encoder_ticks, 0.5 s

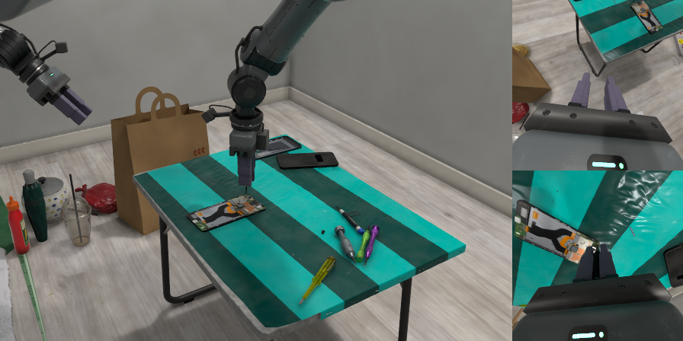R joints 3 80 -55 114 -44 -28 -155, 222 -416 48, 0 0 -100, 99 -14 0, 13. L joints 44 41 -87 113 -34 -16 -134, 320 -20 137, 3 -69 -72, -100 -4 0, 29. Torso joints 159. Base. Camera -843 -553 637, 88 10 -47, 11 -99 0
2087,2958,1425,3345,1548,1730,285,13,2551,2520,1061,3333,1666,1867,518,29,159,0,0,2048

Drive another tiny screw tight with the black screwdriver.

2075,2948,1437,3338,1543,1725,490,0,2551,2521,1061,3335,1666,1867,519,29,158,0,0,2048
